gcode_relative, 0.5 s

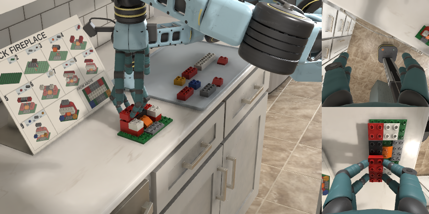R 528 -113 986, 0 1 -100, -88 47 1, 25, tips 19 -19 130, 19 21 130, -19 21 131, -19 -20 131. L 452 291 1274, 0 0 -100, 0 -100 0, 112, tips 19 66 131, 19 -66 131, -19 -66 131, -19 66 131. Base. Camera 315 1206 1726, 8 -87 -48, -100 -8 -1

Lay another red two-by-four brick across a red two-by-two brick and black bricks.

T1 G91 G1 X1.0 Y1.0 Z-0.6 A0.0 B0.0 C0.0 S10.1
